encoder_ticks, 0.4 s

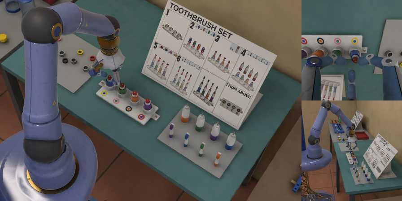R joints -33 21 -25 119 13 42 -60, 447 78 932, 2 0 -100, 50 87 1, 30, tips 0 -23 132, 20 11 133, -20 11 133. Torso joints 530. Base. Camera -285 -560 2186, 48 31 -82, 58 -81 4
1669,2283,1759,3397,2194,2525,1365,30,0,-23,132,20,11,133,-20,11,133,530,0,0,2048

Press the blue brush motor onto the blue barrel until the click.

1765,2257,1697,3363,2188,2596,1220,38,0,-27,132,23,13,133,-24,13,133,530,0,0,2048
